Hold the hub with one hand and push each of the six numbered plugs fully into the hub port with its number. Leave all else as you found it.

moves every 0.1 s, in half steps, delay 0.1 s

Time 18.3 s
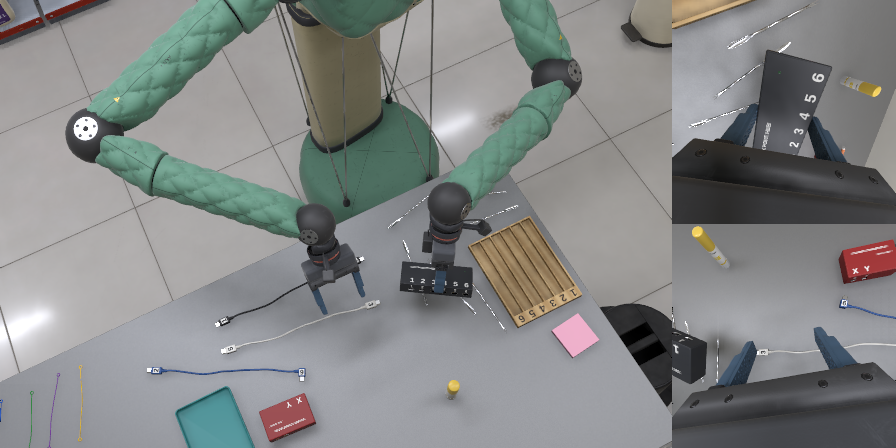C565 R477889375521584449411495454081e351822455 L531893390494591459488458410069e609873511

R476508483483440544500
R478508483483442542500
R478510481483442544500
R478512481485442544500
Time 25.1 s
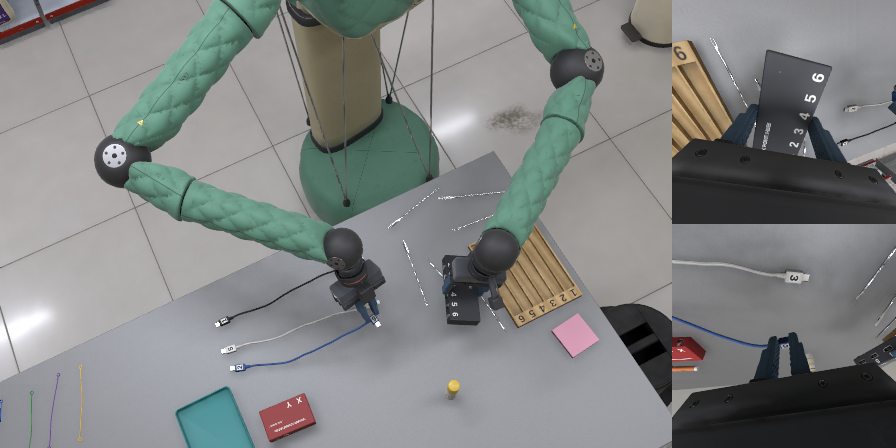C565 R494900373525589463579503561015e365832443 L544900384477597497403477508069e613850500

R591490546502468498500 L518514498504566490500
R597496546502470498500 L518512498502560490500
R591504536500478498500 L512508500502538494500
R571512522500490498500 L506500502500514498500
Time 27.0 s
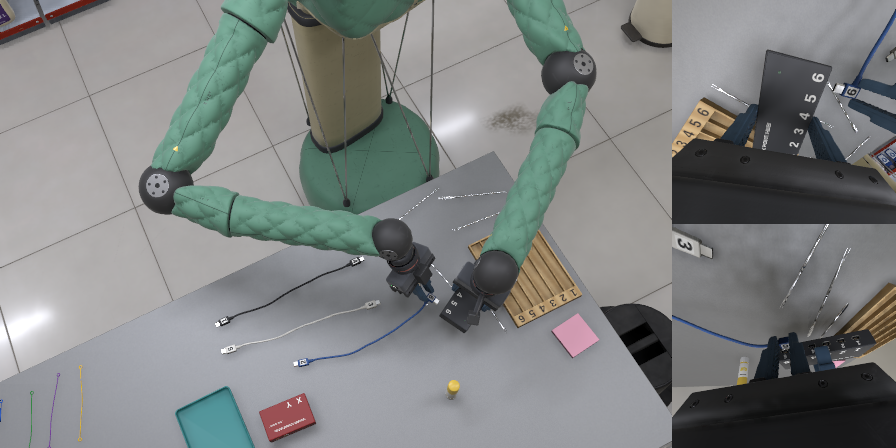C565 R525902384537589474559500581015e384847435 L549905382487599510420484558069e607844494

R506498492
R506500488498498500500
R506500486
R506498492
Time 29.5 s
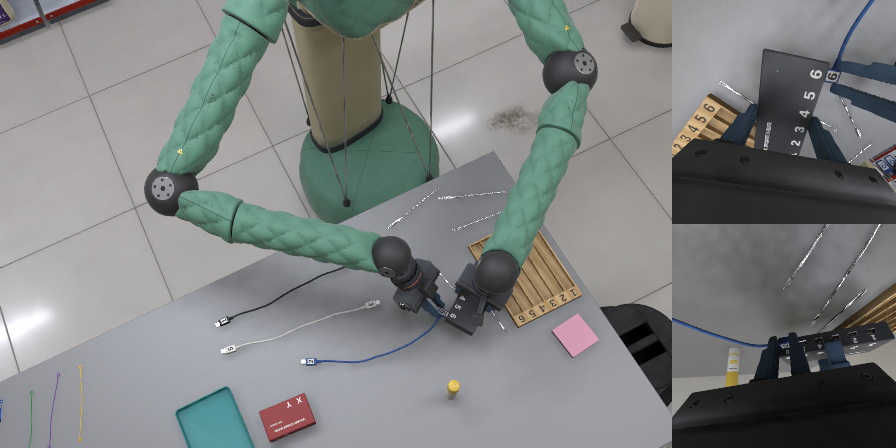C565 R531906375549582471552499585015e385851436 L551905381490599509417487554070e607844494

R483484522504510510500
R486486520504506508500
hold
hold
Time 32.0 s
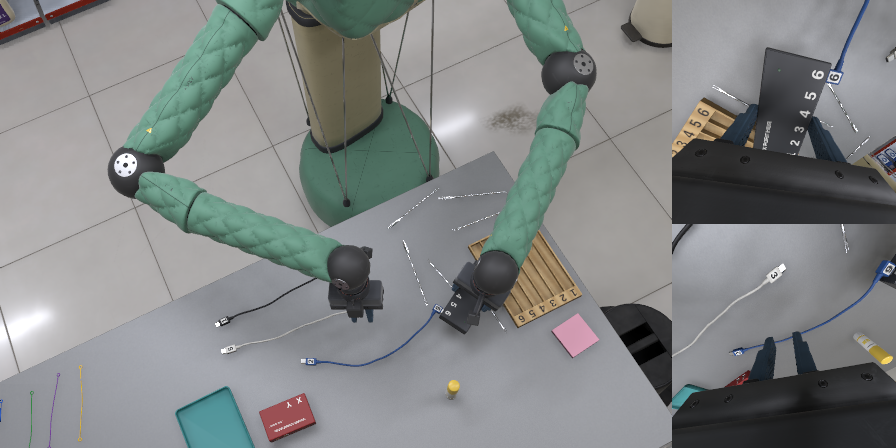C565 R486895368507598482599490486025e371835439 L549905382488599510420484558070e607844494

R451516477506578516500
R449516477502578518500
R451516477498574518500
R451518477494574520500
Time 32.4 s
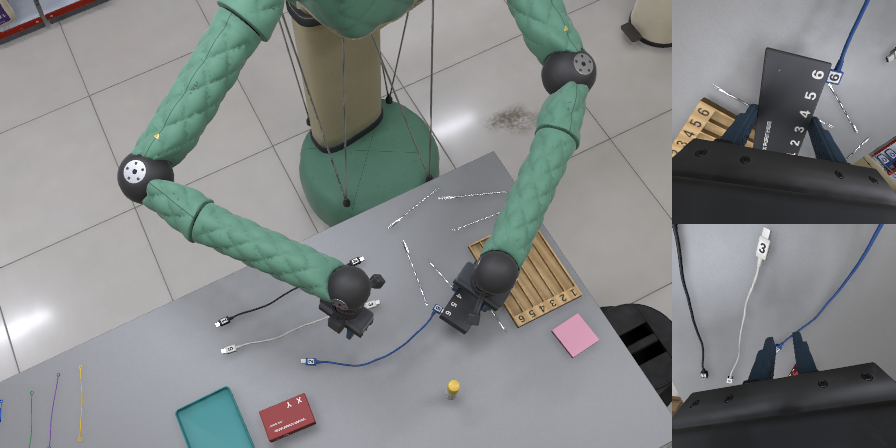C565 R475899362487599490575503434025e376838437 L549905382488599510420484558070e607844494

R449520477493576522500
R449522477489574522500
R449524477487566522500
R452526479486556520500
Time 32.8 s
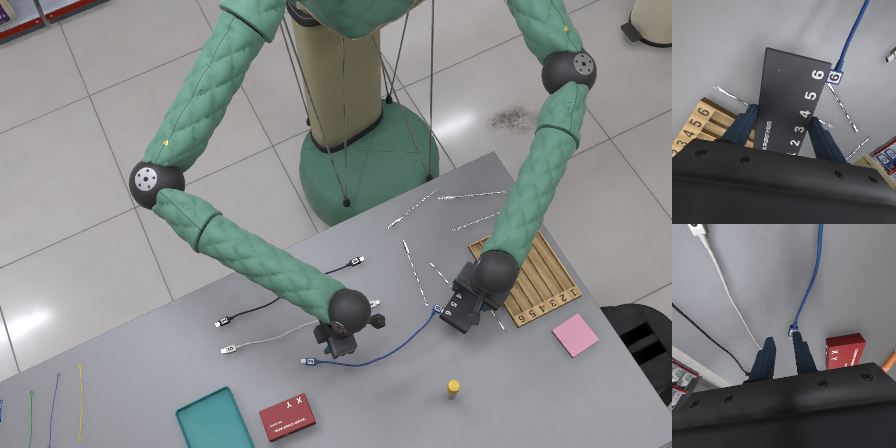C565 R464904356469595498527506404025e381843435 L549905382488599510420484558070e607844494

R460524483488540514500
R470518491494520508500
R480512496
R492504502498500502500
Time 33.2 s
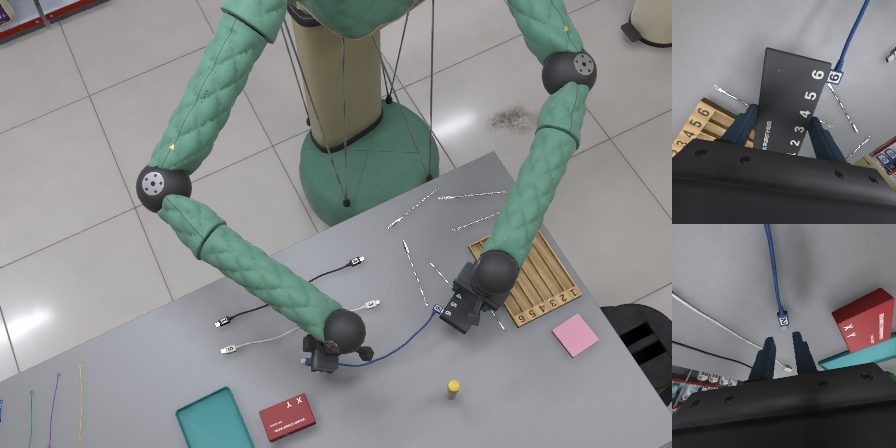C565 R456910352459591502496501400025e383845435 L549905382488599510420484558070e607844494

hold
hold
R500496502
hold
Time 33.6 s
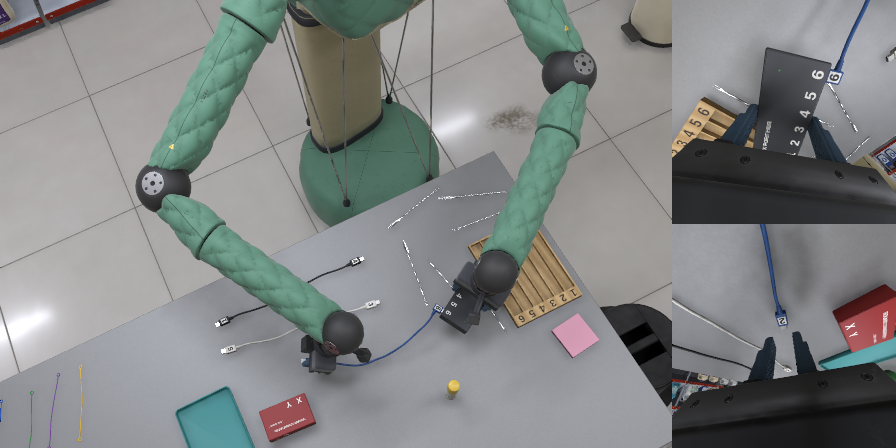C565 R455911352458591502496500400025e383845435 L549905382488599510420484558070e607844494

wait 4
R498496504
hold
hold
hold
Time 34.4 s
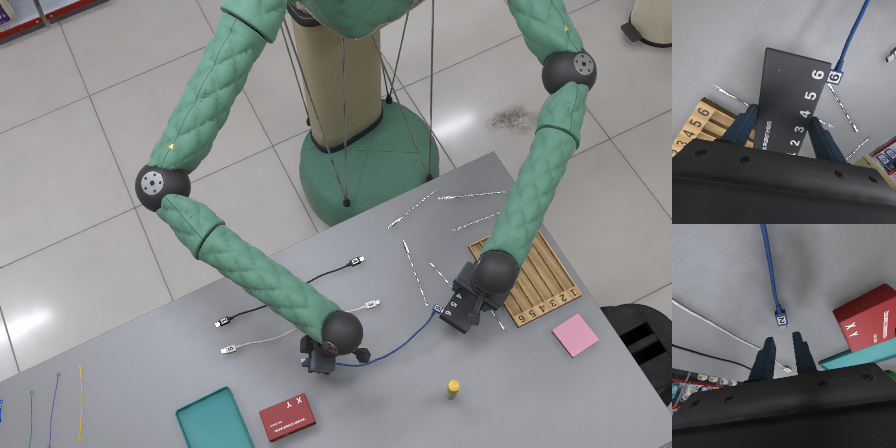C565 R454911352458591502496500400025e382845435 L549905382488599510420484558070e607844494

R504506502500504500500
R506518502500506500500
R508530502
R508532502500502500500
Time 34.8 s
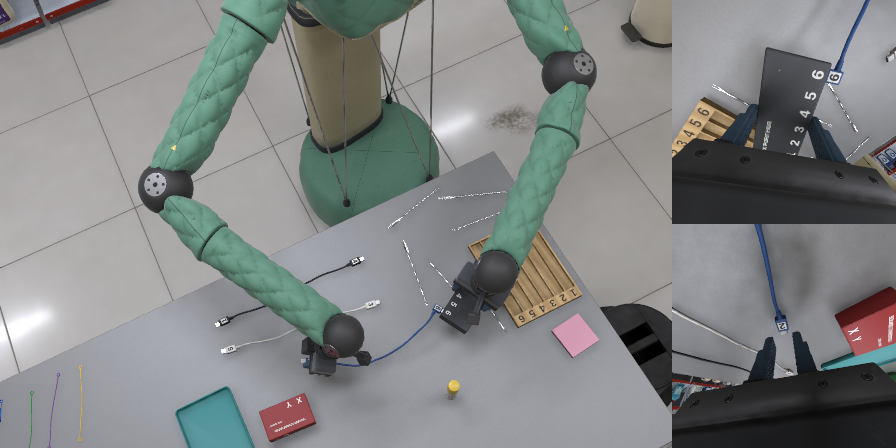C565 R455914352458591503493500400025e384847435 L549905382488599510420484558070e607844494

R504526502
R500514502
R500506504
R500500504
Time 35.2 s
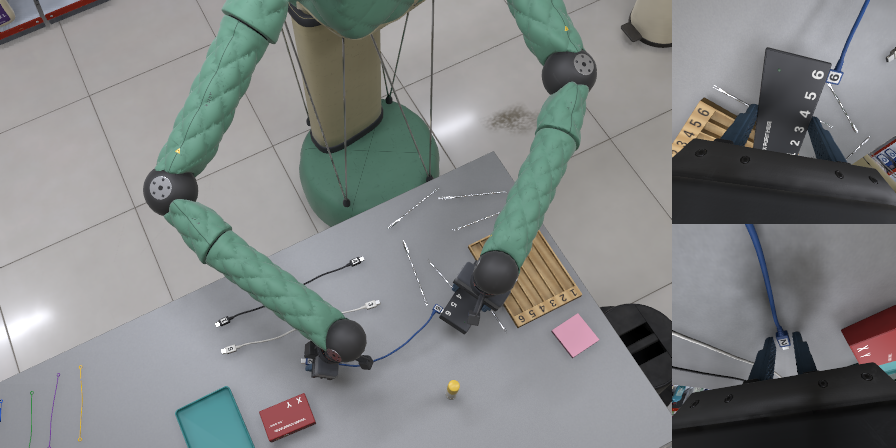C565 R456920351458591504493501400025e386849435 L549905382488599510420484558070e607844494

hold
hold
R502498504500500500475
hold
hold
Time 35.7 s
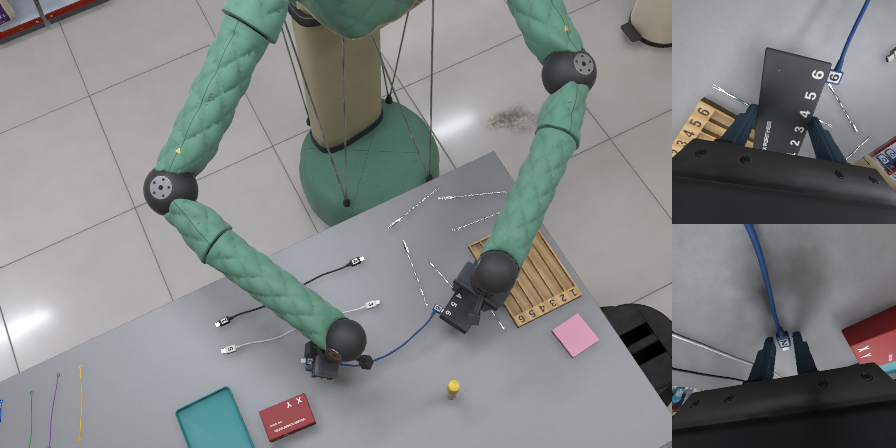C565 R456920351458591503493500400018e386849435 L549905382488599510420484558070e607844494

R500498504
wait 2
R500478506
R502456508500500498500
R510430518500500490500 L498490506500498504500
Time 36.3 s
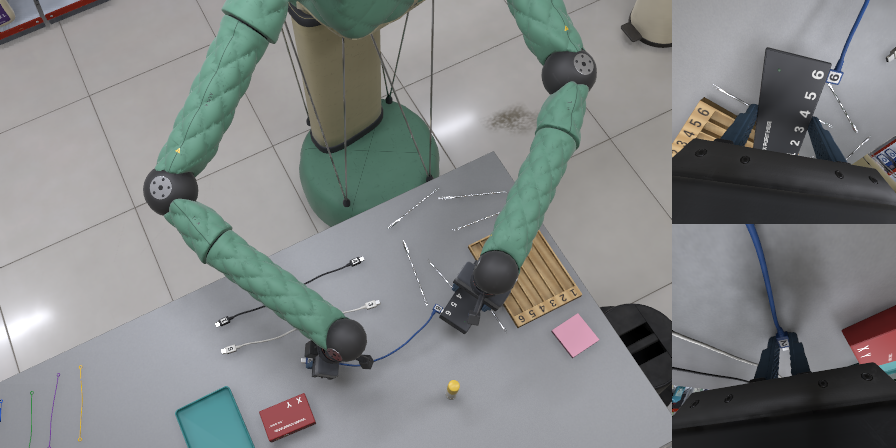C565 R456919352458591503493500400015e385849435 L549905382488599510420484558070e607844494

R519418532502500480500 L496488510502494508500
R531422547503498458500 L490486520506486520500
R545430559507498436500 L483486530509478532500
R551446565506498428500 L481488534509474538500
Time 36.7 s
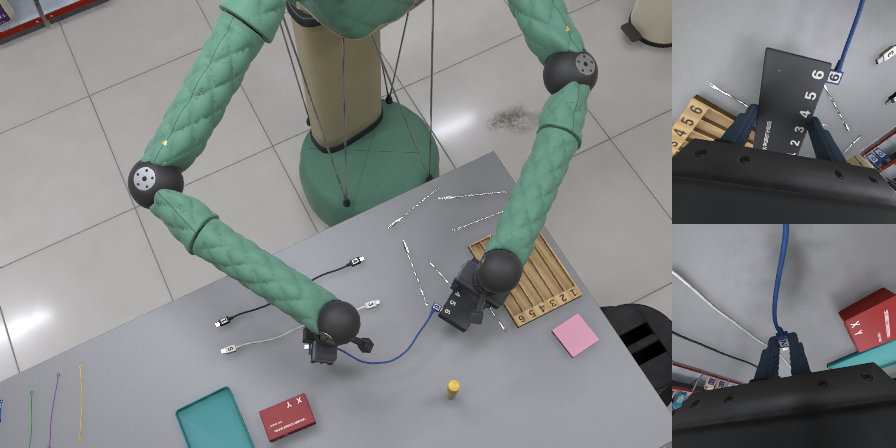C565 R460904357473596503494502400015e377842438 L548903384480597511418477553070e608846496

R553460563504498426500e433476548 L481490532511474540500
R555468561504498424500 L481494532511474540500
R553472559504498424500e443456541 L479496530511476538500
R553474557502498426500e451440533 L483496530511476538500
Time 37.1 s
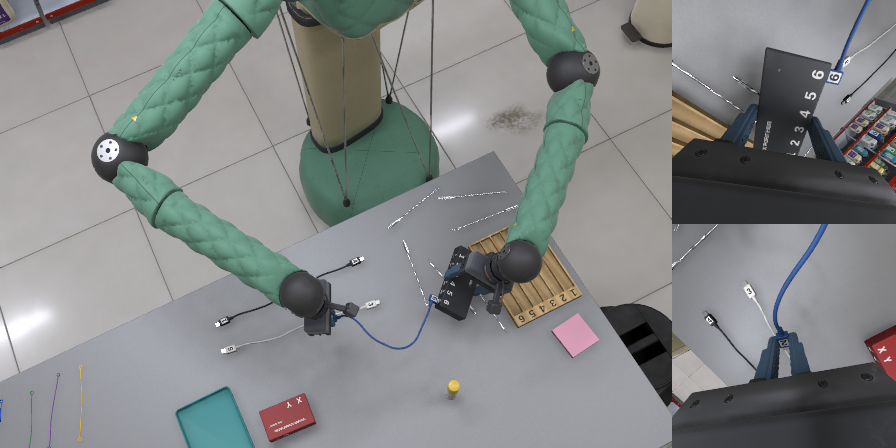C565 R471895371526596507499507400015e360832449 L543902391451586511420450534070e614858504

R553474557500498426500e461446529 L481496532509476538500
R551478555500500430500e475472523 L485498530509476534500
R549480551498500434500 L485498526509480530500
R547484549499502438500 L487498524507482528500
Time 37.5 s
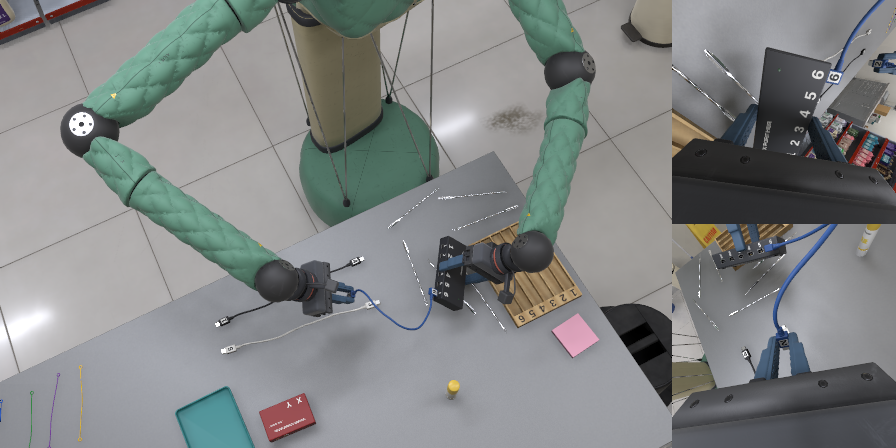C565 R483890383570571509505508400015e349817456 L539902396429570506432429516070e616872515

R547486549499502442500 L487498522507482526500
R547488549499502444500 L487500522507484524500
R555488553497502442500e507632536 L488502520504486522500e477544525
R563490561497502440500e519656542 L492504518504488520500
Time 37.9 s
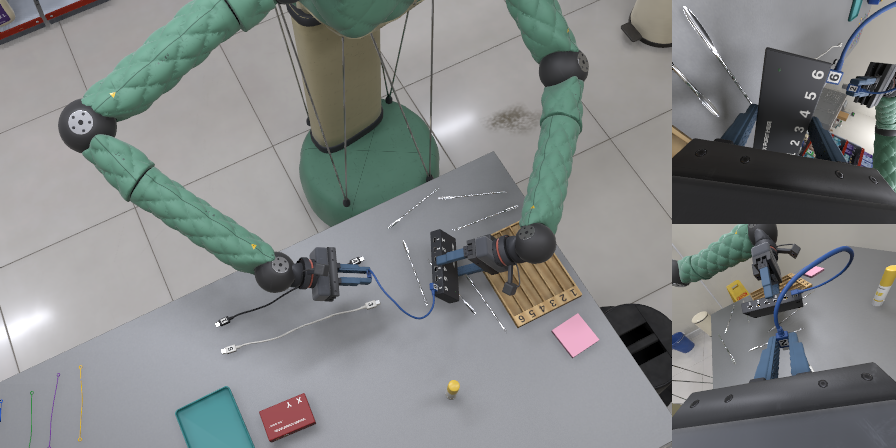C565 R494888392593536508507504400015e347824460 L536902401416555499445417504070e616883524

R577492562499504446500e537666539 L494502512502492514500
R591498562499504458500 L498498506
R591502550497502476500
R581504534
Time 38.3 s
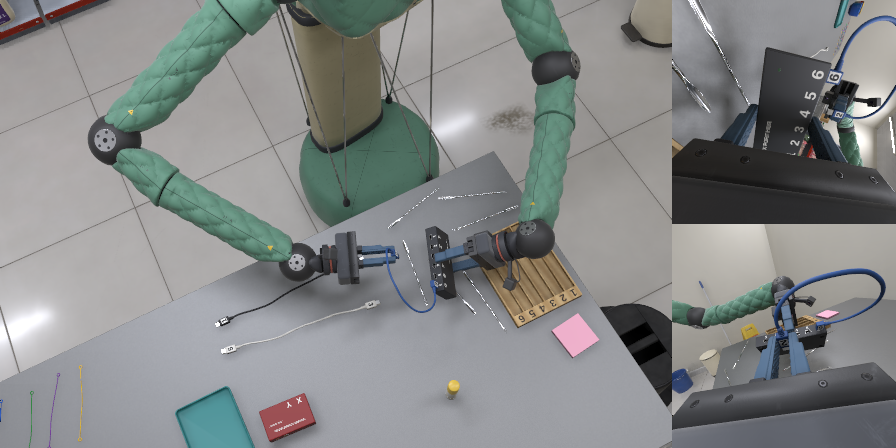C565 R510887405600499505505501400015e352855469 L535903403412547495453411499070e614889529

R560504521 L500496504
R538502511
R518498506500500500500
R506496504 L500494502500500500500
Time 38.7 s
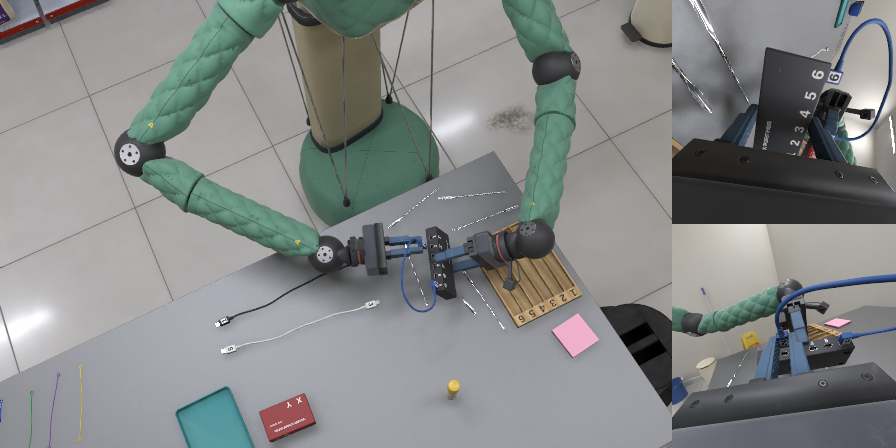C565 R524888409600495505505499400015e360867468 L535904403412547495453412499070e614889529

hold
R500498504
hold
hold
hold
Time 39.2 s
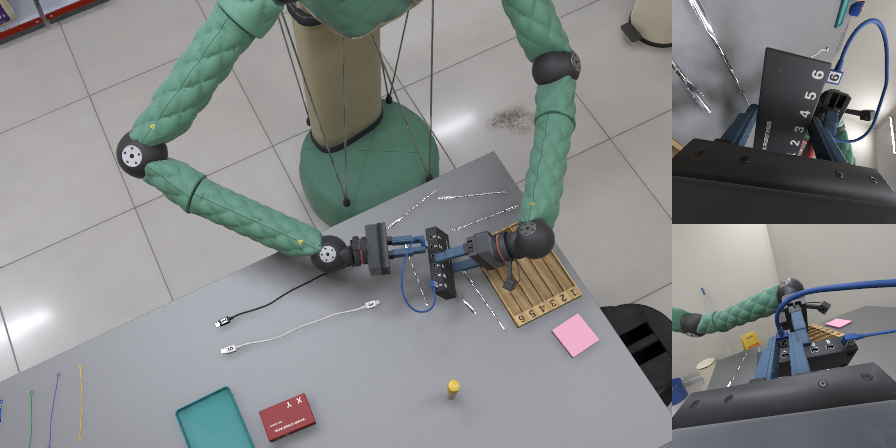C565 R524888409600495505505500400015e361867468 L535904403412547495453412499070e614889529

R500496504
L500496504
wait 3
R502502506
R504508508500502500500
R506510510500502498500
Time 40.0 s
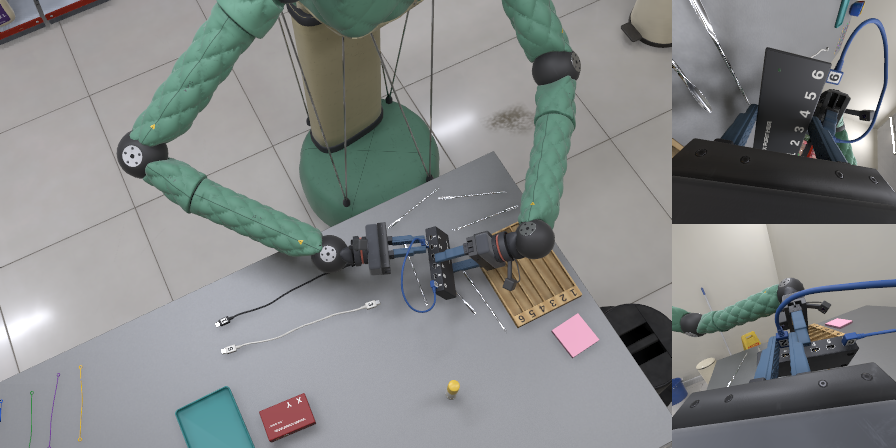C565 R525889410600495505505500400015e361868468 L535904403412547495453412499070e614889529

R506508510500502498500
R504508508
R504504506
R506504504
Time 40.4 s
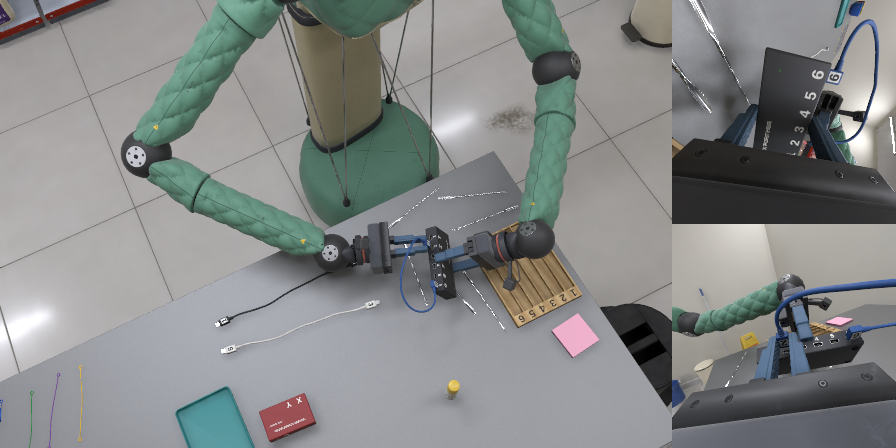C565 R526891411600494504504500400015e362871470 L535904403412547495453412499070e614889529

R506504502
R504506504
R504508504498502500500
hold
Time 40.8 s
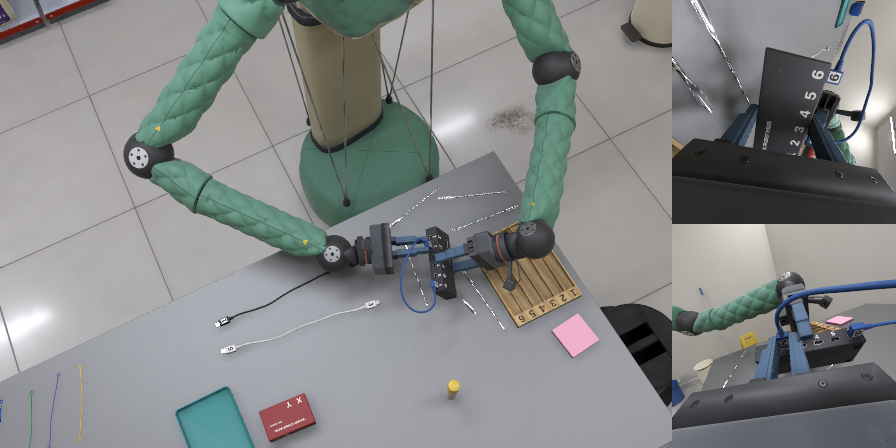C565 R527893411600493504504500400015e363872470 L535904403412547495453412499070e614889529

R502502504
hold
hold
R504506504498500502500e510500488
R506510504
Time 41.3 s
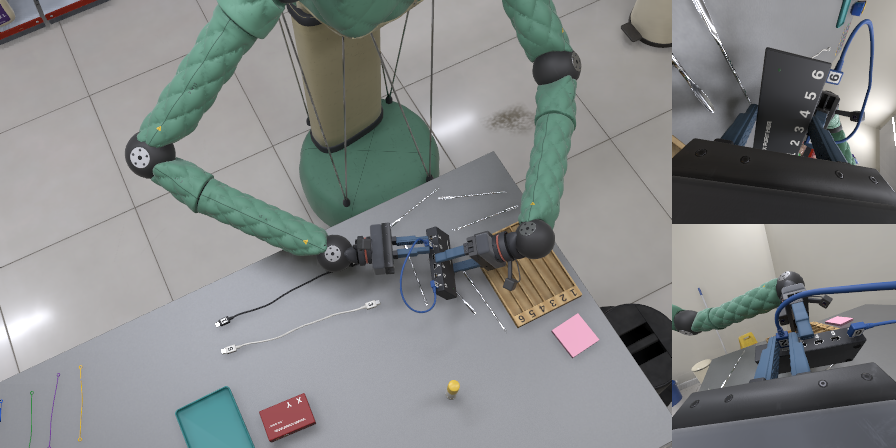C565 R527893411600493503503499400015e364874471 L535904403412548495452412500070e614889529

R510516504498502504500
R510520506498502504500
R510520506498502504500
R508516504
